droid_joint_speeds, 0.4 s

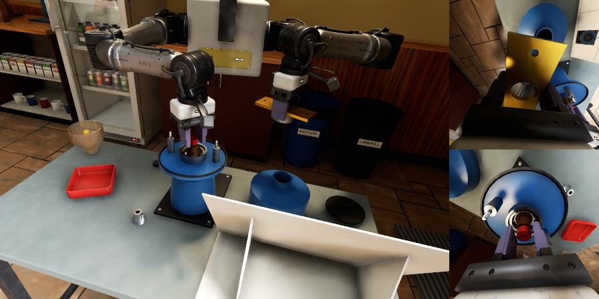R joints 88 19 -86 79 87 -93 -155, 591 -56 216, 0 0 -100, 58 -81 0, 32. L joints 95 41 -86 105 95 -96 -61, 511 179 275, 0 0 -100, 82 -58 0, 58. Torso joints 249. Camera 1156 25 552, -84 0 -54, -4 100 6

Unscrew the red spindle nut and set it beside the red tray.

[-0.03, 0.00, -0.02, -0.01, -0.02, 0.03, 0.30, 0.66, -0.03, 0.00, -0.02, 0.01, -0.03, 0.03, 0.00, 0.50, 0.021]
